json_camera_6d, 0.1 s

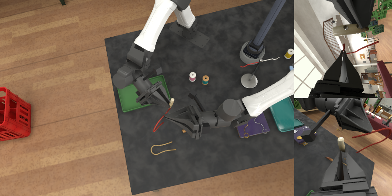R 77 23 970, 62 78 -4, -63 47 -62, 11. L 69 60 902, -98 9 -16, -1 83 56, 3. Camera 1128, -11 -36 -93
{"right": {"position": [0.077, 0.023, 0.970], "rotation": [0.466, -0.406, -0.786, -0.630, 0.473, -0.617], "gripper": 0.011}, "left": {"position": [0.069, 0.060, 0.902], "rotation": [-0.185, -0.550, 0.815, -0.011, 0.830, 0.558], "gripper": 0.003}}

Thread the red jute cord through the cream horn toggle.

{"right": {"position": [0.077, 0.023, 0.970], "rotation": [0.467, -0.405, -0.786, -0.629, 0.473, -0.617], "gripper": 0.008}, "left": {"position": [0.068, 0.055, 0.909], "rotation": [-0.180, -0.553, 0.813, -0.009, 0.828, 0.561], "gripper": 0.002}}
